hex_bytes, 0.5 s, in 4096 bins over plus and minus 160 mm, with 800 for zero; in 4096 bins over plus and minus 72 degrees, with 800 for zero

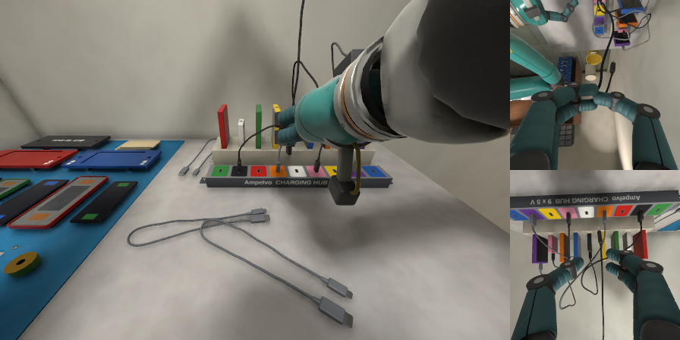R 83 100 261, -1 50 87, -100 1 -2, 32, tips 0 -25 146, 12 24 147, -12 24 147. L 94 -198 313, 65 76 1, 9 -9 99, 0, tips 0 6 130, 12 -4 131, -12 -4 131. Base. Head 0 33. Camera 260, 0 54 84, 100 0 0

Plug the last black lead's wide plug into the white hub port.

89D89DADC7597FE759BFB800800800800800800800800800800800800800800800FFF800800800800800800800800800800800800800800
